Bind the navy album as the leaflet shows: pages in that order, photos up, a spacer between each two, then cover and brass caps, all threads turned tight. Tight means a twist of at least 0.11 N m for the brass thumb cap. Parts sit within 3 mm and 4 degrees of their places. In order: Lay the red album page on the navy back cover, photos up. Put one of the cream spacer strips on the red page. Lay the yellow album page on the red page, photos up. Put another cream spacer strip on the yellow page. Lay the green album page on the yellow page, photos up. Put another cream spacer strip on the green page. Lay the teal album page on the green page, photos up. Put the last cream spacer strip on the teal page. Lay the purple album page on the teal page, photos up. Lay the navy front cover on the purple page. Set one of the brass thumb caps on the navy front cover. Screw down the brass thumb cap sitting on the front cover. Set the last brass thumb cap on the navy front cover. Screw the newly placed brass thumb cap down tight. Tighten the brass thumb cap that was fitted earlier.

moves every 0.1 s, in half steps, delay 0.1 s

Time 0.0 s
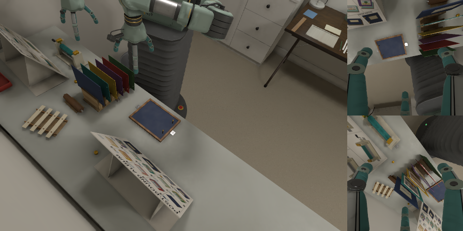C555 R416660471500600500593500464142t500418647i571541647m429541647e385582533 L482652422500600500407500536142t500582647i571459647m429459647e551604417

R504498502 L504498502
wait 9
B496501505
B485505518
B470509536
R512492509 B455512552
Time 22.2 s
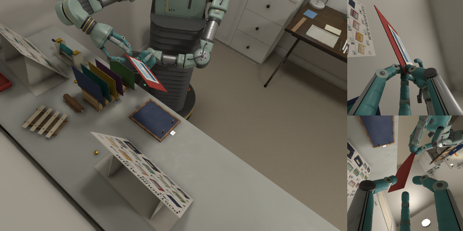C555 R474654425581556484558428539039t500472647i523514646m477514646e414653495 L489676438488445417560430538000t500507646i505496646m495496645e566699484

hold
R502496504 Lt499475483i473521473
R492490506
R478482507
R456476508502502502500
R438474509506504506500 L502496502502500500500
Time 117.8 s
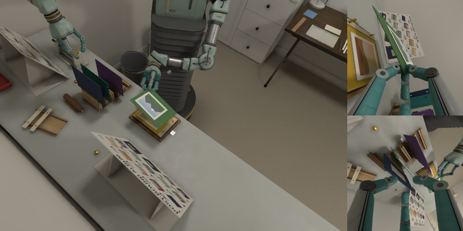C555 R415674443531595489591467475039t500473647i524514646m476514647e398638517 L498712430489499401519402498000t500509645i504497645m494497645e575710490

R403546513520532535500 L511560517513492489500e491518520
R405542510518530535500 L508546510
R414538506516528533500 L504530506
R428530505513522527500 L502516504
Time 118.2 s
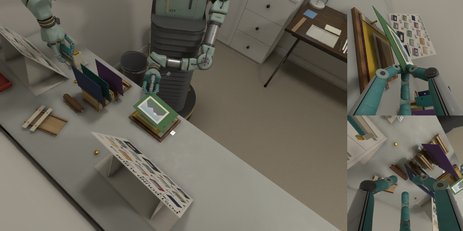C555 R401681444514599494590485459039t500473647i524514646m476514647e399638517 L499722432493507400514401492000t500509645i504497645m494497645e573713493

R448522506509516520500
R470512505
R486504503502504508500
hold
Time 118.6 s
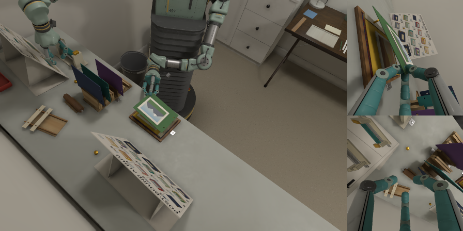C555 R390686445501600500586499449039t500473647i524514646m476514647e400638515 L499724433494507400513401492000t500509645i504497645m494497645e573714494

hold
hold
L504498500500502500500
L504500500500502498500
L504502500
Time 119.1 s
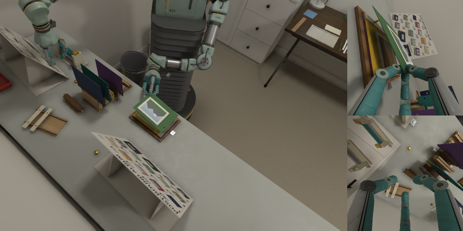C555 R390686445500600500586500449039t500473647i524514646m476514647e400638514 L499724433494508400513401492000t500509645i504497645m494497645e573714494

L502504500500504496500
L502504500
L502504500500504496500
hold
